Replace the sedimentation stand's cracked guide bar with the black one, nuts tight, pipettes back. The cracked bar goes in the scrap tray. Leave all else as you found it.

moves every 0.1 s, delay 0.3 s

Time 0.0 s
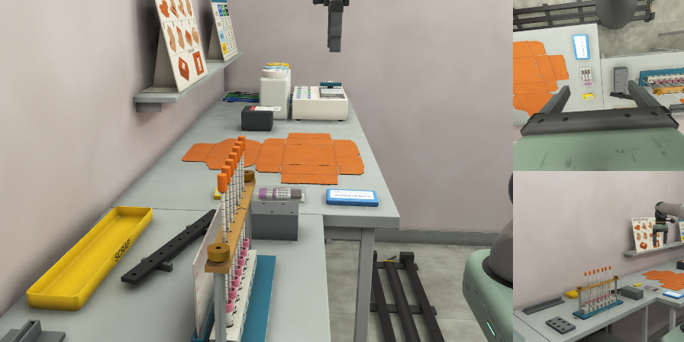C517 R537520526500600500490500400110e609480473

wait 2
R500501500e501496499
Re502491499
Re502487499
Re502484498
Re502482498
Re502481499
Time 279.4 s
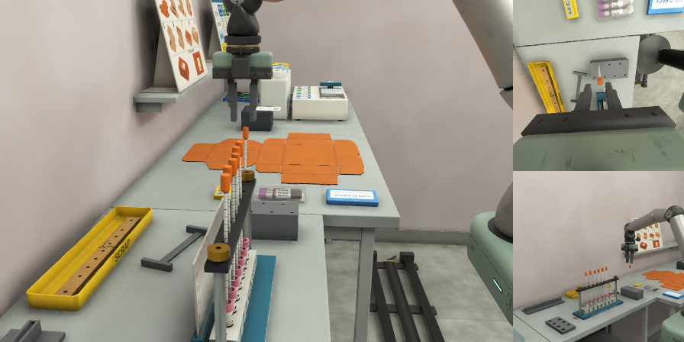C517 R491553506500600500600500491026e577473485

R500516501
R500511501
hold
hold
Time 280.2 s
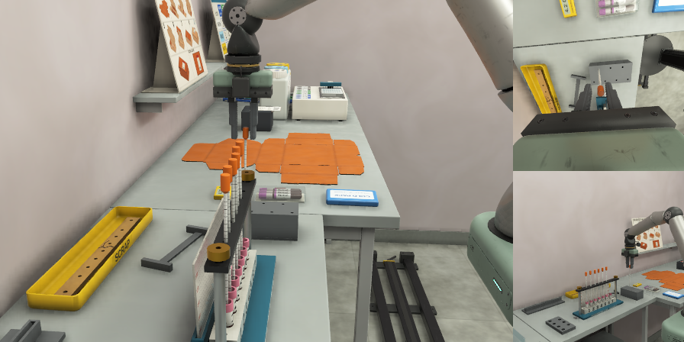C517 R491562507500600500600500491026e575474486

hold
R500496500
R500489500
R500476500
R500462500
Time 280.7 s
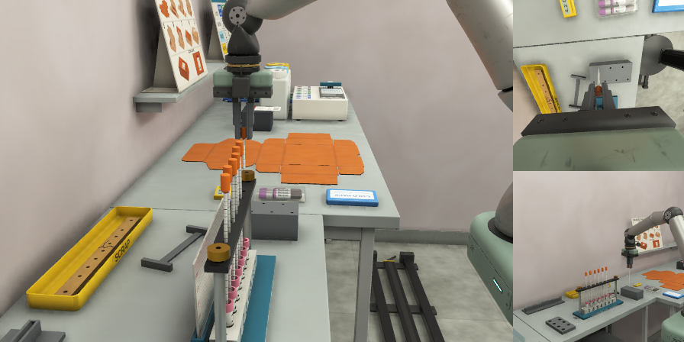C517 R491562507500600500600500491011e575474486

R500455497
R501456492
R501460484
R502466474
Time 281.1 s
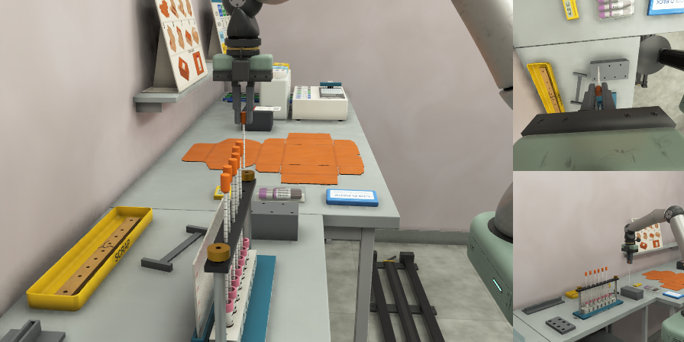C517 R492549507500600500600500491011e578472485

R503471466501500500500
R503473462
R503473460
R503474460
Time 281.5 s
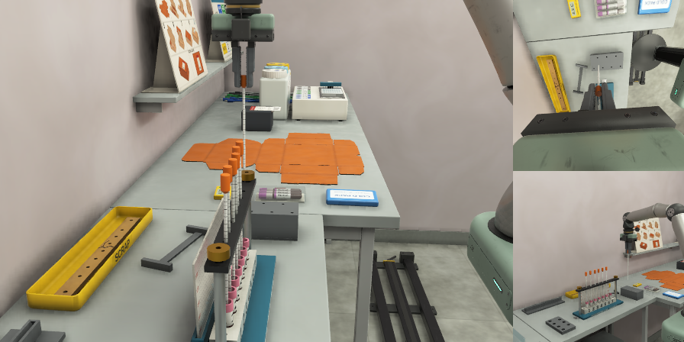C517 R492532498500600500600500491011e582469479

R503476459
R502480458500500499500
R500486457
R498493457
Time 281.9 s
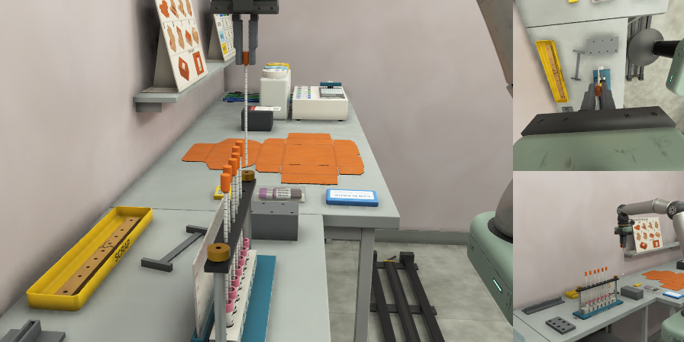C517 R494521480500600501600501491011e584467474

R497498460
R497501466500500500500
R498501475
R499500484
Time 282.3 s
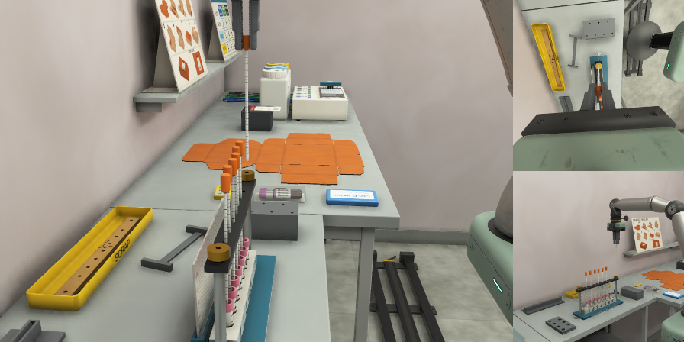C517 R494515461500600501600500491011e582467469

R499500491
hold
hold
hold
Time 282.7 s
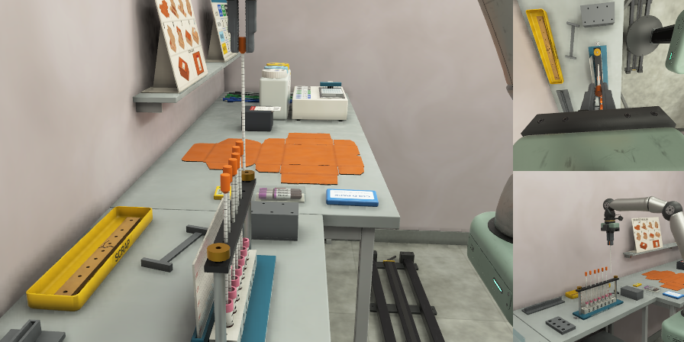C517 R493516451500600501600500491011e581468466

R500506501
R500512501
R500514501
R500513500
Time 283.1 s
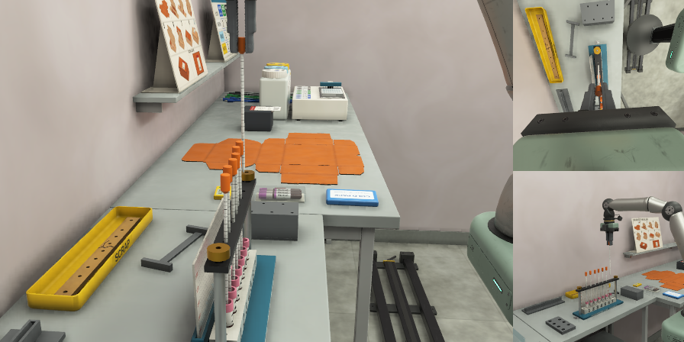C517 R493517451500600501600500491011e581468467

R500515500
R500519500
R500527500
R500535500
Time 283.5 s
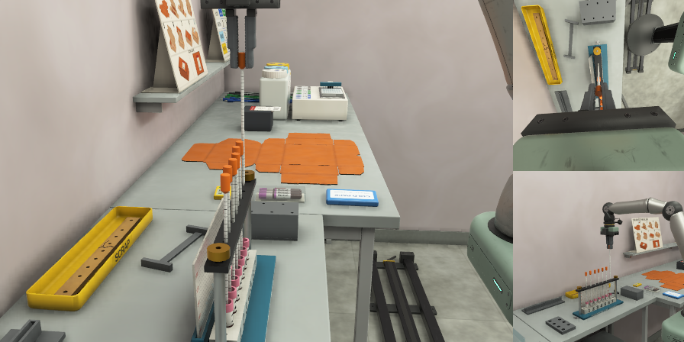C517 R493523451500600501600500491011e581468467

R500541500
R500542500
R500538500
R500532501
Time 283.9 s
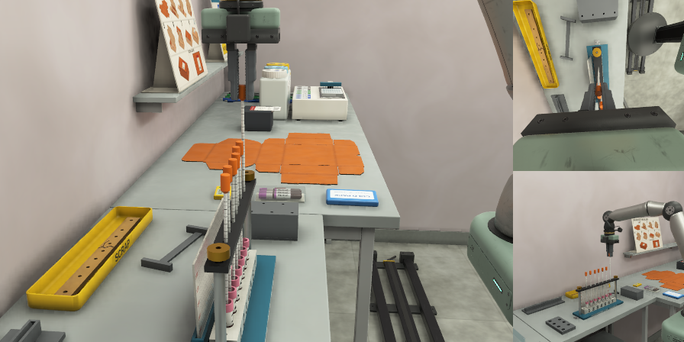C517 R493538451500600501600500491011e581468467

R500522500
R500513500
R500506500
hold
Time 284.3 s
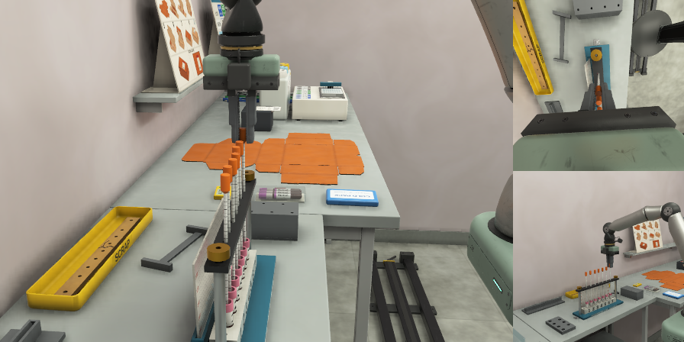C517 R493552451500600501600500491011e578469468

hold
R500500500500500500515
hold
hold
R500500500
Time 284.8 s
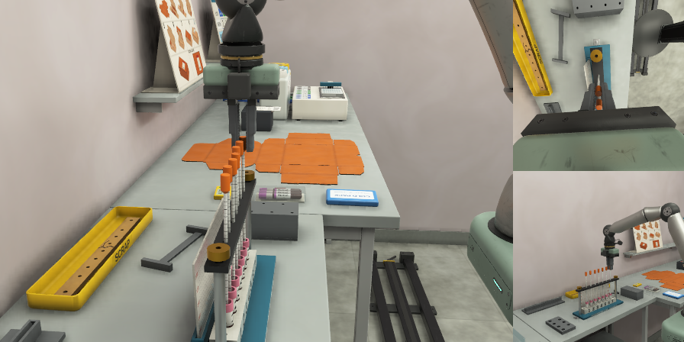C517 R493553451500600501600500491011e578469468

R500500503
R501499509
R502494519
R503488530
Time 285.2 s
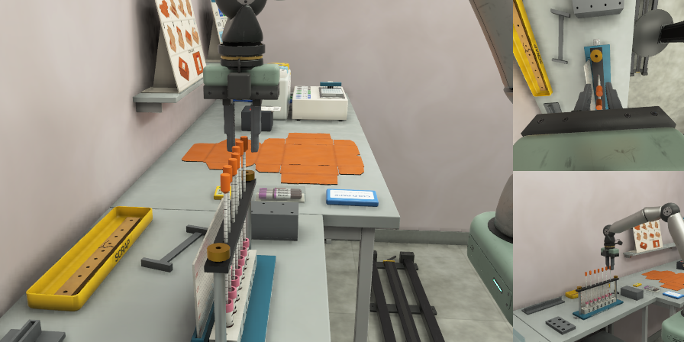C517 R493553451500600501600500491026e578469468

R503481537500500500534
R503475537
R503472534499500500500
R503474530
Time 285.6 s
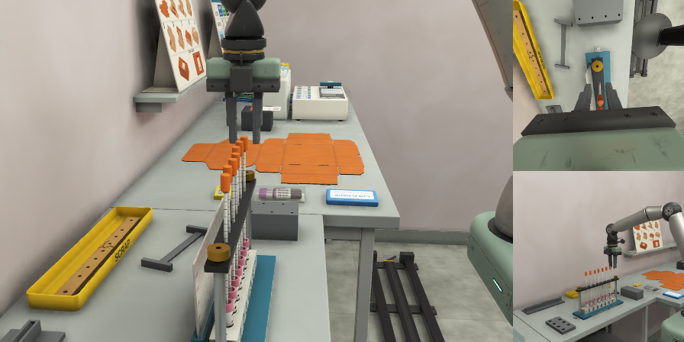C517 R494550462500600501600500491026e581468471

R502481523
R501488514
R501494507
hold
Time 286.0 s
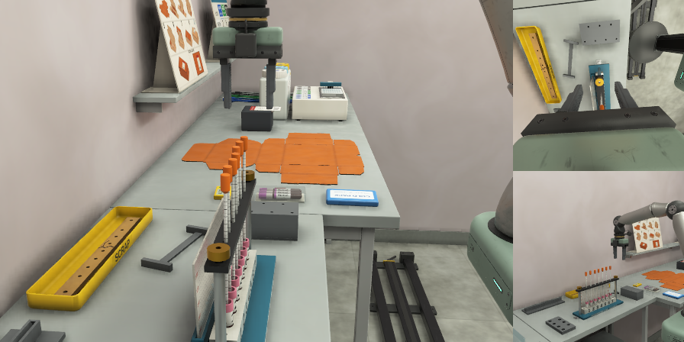C517 R495538476500600500600500491060e584467474

R500499500
hold
hold
hold
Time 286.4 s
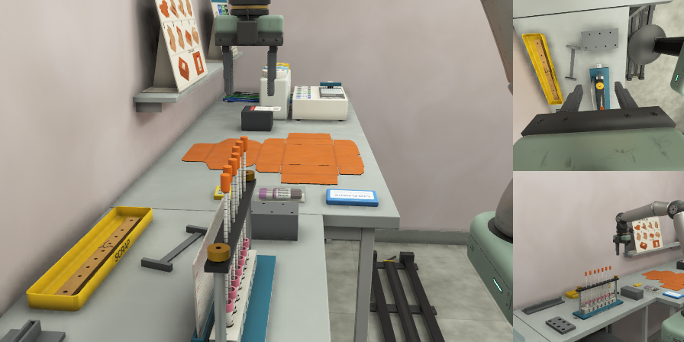C517 R495536479500600500600500491060e585467474

hold
hold
hold
hold
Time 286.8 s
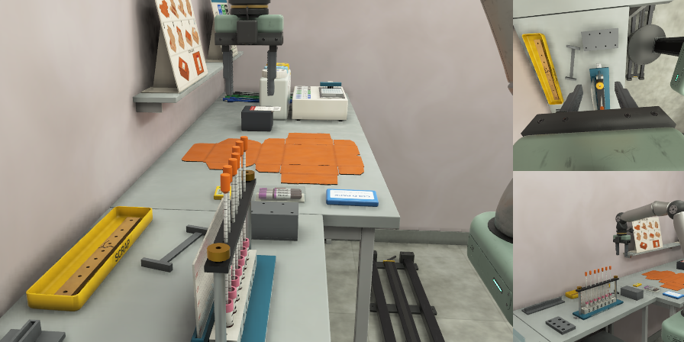C517 R495536479500600500600500491060e585467474

hold
hold
hold
hold
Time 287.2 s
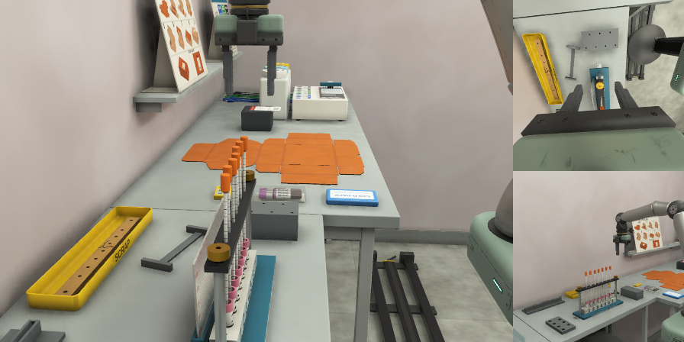C517 R495536479500600500600500491060e585467474

done
